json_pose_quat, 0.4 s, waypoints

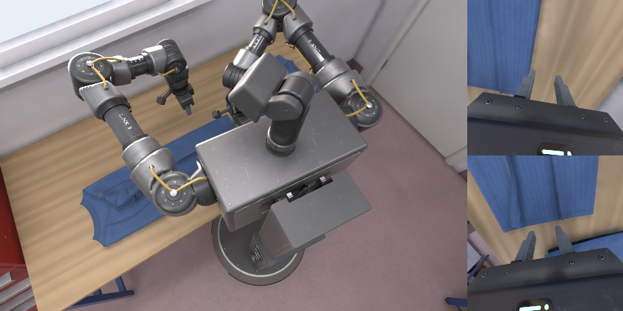R 326 -32 109, 0 0 -100, 100 10 0, 40. L 494 127 120, 0 0 -100, 100 10 0, 39. Base. Camera -152 202 1021, 38 -16 -91, -43 -90 -2
{"right": {"position": [0.326, -0.032, 0.109], "rotation": [0.001, 0.671, 0.741, 0.000], "gripper": 0.040}, "left": {"position": [0.494, 0.127, 0.120], "rotation": [0.001, -0.672, -0.740, 0.001], "gripper": 0.039}, "base": [0.000, 0.000, 0.000]}

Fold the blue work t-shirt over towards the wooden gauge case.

{"right": {"position": [0.321, -0.033, 0.111]}, "left": {"position": [0.555, -0.007, 0.114], "rotation": [-0.002, -0.672, -0.740, 0.000]}}
